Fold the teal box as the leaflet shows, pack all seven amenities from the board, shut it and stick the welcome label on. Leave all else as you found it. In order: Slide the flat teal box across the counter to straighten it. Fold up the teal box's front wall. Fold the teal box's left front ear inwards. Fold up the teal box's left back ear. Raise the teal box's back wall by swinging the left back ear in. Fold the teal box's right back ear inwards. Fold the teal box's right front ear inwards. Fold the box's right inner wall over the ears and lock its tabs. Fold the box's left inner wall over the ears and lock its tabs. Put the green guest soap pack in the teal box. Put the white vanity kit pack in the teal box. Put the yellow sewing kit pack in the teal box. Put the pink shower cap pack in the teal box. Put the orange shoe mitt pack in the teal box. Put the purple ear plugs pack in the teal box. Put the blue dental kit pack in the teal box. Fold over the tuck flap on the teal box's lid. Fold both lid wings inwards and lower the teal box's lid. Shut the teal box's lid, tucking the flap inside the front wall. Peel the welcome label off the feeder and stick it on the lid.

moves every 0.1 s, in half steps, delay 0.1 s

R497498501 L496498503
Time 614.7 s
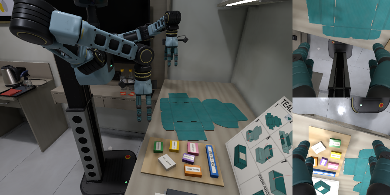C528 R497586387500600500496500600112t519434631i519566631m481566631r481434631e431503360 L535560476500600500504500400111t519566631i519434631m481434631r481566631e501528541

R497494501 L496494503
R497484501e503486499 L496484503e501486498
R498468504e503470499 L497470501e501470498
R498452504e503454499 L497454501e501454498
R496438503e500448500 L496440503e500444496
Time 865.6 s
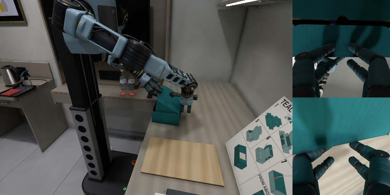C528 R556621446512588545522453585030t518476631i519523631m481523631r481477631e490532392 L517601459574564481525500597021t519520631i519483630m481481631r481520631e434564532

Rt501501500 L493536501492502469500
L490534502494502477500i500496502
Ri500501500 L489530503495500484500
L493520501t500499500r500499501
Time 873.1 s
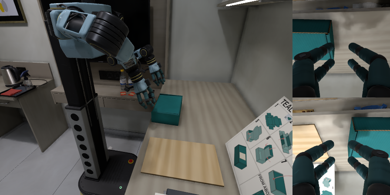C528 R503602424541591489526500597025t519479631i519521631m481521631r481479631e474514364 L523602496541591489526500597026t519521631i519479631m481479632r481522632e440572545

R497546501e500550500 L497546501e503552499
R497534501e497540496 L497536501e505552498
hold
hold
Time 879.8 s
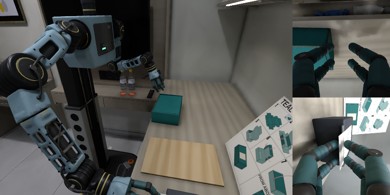C528 R505616311593531478530405493006t519489631i519512631m481512631r481488631e422533343 L523611496541591489526500597026t519521631i519479631m481479632r481522632e440583545

Rt500505500i500495500m500495500r500505500
Rt500504500i500495500m500495500r500505500
Rt500502499i500496499m500496499r500503499
Rt500508496i500488494m500488494r500511494
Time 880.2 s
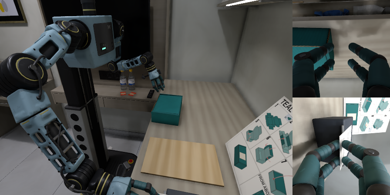C528 R504616311593531478530405493000t519493632i519508632m481508632r481493631e422533343 L523611496541591489526500597026t519521631i519479631m481479632r481522632e440583545

Rt500513492i500479488m500480488r500520488
Rt500515492i500477486m500477486r500522487
Rt500514492i500478487m500478487
hold
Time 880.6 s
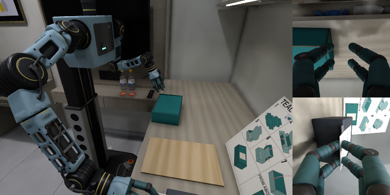C528 R505616311593531478530405493000t519495630i519506631m481506630r481494630e422533343 L523611496541591489526500597026t519521631i519479631m481479632r481522632e440583545

Rr500520488
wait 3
R496498503
R496488503
R495476504
R494460503
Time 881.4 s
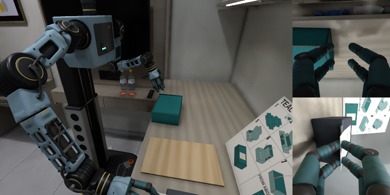C528 R505615311593531478530405493000t519495630i519506630m481506630r481495630e421533343 L523612496541591489526500597026t519521631i519479631m481479632r481522632e440583544

R488448505
R486436506
R487430507t500512494r500519489
R488428505
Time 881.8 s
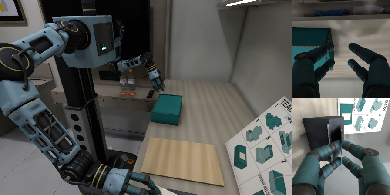C528 R503607311592531478530405493000t519496630i519506631m481506630r481495630e416527343 L523611496541590489526500597026t519521631i519479631m481479632r481522632e440583545

R489430503
R491450504
R494472503
hold
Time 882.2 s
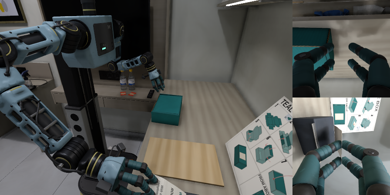C528 R502597312592531478530405493000t519496630i519506631m481506630r481495630e408520344 L523611496541591489526500597026t519521631i519479631m481479632r481522632e440583545

hold
hold
hold
B497498500
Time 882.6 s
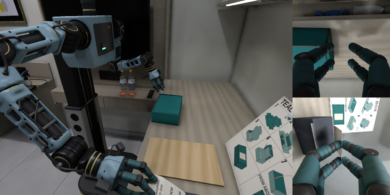C528 R502596312593531478530405493000t519496630i519506630m481506630r481495630e407520344 L523611496541591489526500597026t519521631i519479631m481479632r481522632e440583545

B489494500
B481491500
B481491500
hold
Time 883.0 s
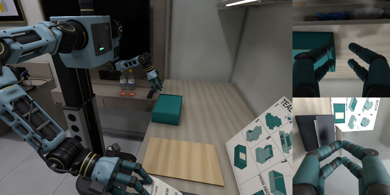C528 R497597310593531478530405493000t519496630i519506630m481506630r481495630e403520343 L518612495541591489526500597026t519521631i519479631m481479632r481522632e436583544

hold
hold
hold
hold
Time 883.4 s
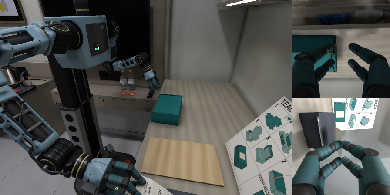C528 R495596310593531478530405493000t519496630i519506630m481506630r481495630e400520342 L516612495541591489526500597026t519521631i519479631m481479632r481522632e433583543

hold
Ri500478486
hold
hold
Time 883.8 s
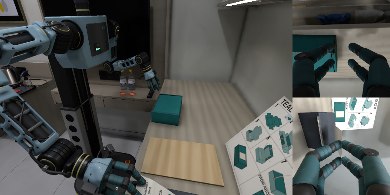C528 R494596310593531478530405493000t519496630i519506630m481506630r481495630e400520342 L515611494541590489526500596026t519521631i519479631m481479632r481522632e433583543

R511498549 L519494494501500503500t500497500i500503500m500504500r500496500
R517496592 L533486484t500495500i500506500m500506500r500493500
R521494628 L545478474502500505500t500495500m500506500
R523494636500502500500 L550476474501500507500t500494500i500506500m500506500r500493500
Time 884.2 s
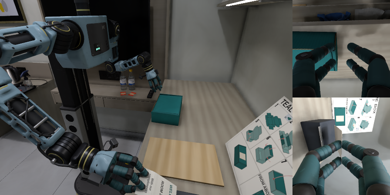C528 R496596319593531478530405493000t519495630i519506630m481506630r481495630e399519342 L519610492540591489526500597019t519518631i519482631m481482632r481517632e436584541

R524496639 L550476474t500495500i500506500m500506500r500493500
R524496639 L551478475502502505500t500494500i500506500m500506500r500493500
R524494639 L550478474502502505500t500494500i500506500m500506500r500493500
R524494639500500500500 L550476474502502505500t500494500i500506500m500506500r500493500
